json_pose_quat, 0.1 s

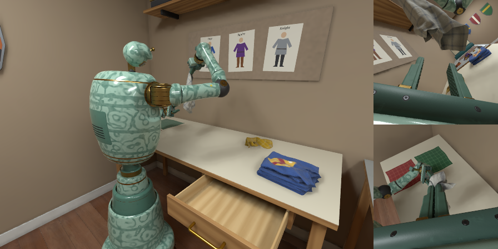R 496 -71 1313, 34 72 -61, 93 -37 7, 1. L 536 103 1036, 0 -92 39, -51 -33 -79, 43. Base. Camera -503 -886 1320, 72 63 -29, 65 -76 -1
{"right": {"position": [0.496, -0.071, 1.313], "rotation": [0.220, -0.733, -0.517, -0.384], "gripper": 0.001}, "left": {"position": [0.536, 0.103, 1.036], "rotation": [0.218, 0.148, -0.534, 0.803], "gripper": 0.043}, "base": [0.000, 0.000, 0.000]}

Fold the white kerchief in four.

{"right": {"position": [0.496, -0.072, 1.312], "rotation": [0.222, -0.734, -0.513, -0.385], "gripper": 0.000}, "left": {"position": [0.536, 0.103, 1.035], "rotation": [0.218, 0.148, -0.535, 0.803]}}
